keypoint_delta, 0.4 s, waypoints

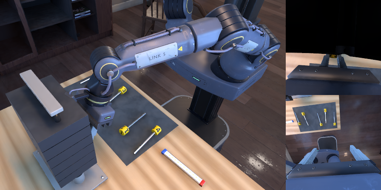R -59 187 763, 0 100 0, -66 0 75, 110. L -131 512 347, -28 92 -26, -67 0 74, 24. Camera 601, 4 70 71, 100 -6 0

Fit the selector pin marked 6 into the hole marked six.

R499500500 L498500500481500521518500481
